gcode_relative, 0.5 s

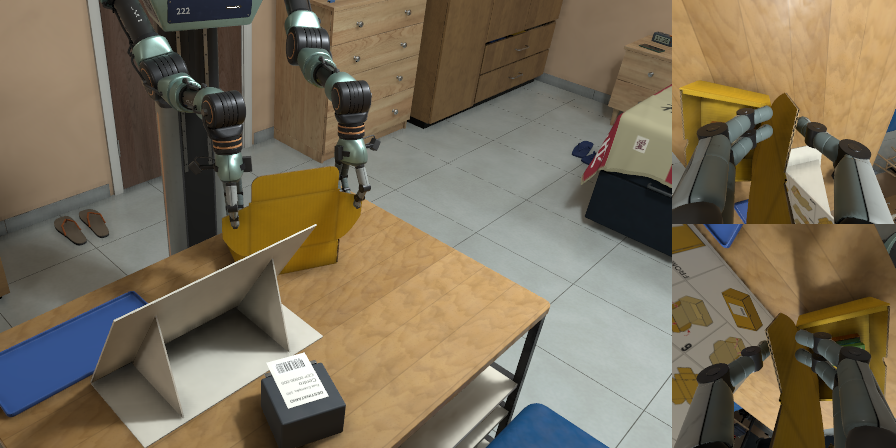R 681 -150 180, 22 0 -98, -91 36 -21, 24, tips 0 -21 146, 12 20 146, -12 20 147. L 709 122 180, 20 -2 -98, 97 14 20, 24, tips 0 21 145, 12 -20 146, -12 -20 147. Base. Camera 1782 -558 955, -71 43 -56, 47 88 7

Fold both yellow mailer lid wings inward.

T1 G91 G1 X0.4 Y-0.2 Z0.6 A0.0 B0.0 C0.0 S13.7
T1 M100 (thumb) 0.0 5.0 -0.1
T1 M100 (index) 0.0 -4.9 0.0
T1 M100 (middle) 0.0 -4.9 0.0
T2 G91 G1 X0.0 Y0.0 Z0.0 A0.0 B0.0 C0.0 S13.8
T2 M100 (thumb) 0.0 -5.3 -0.4
T2 M100 (index) 0.0 4.0 -0.1
T2 M100 (middle) 0.0 5.4 -0.1
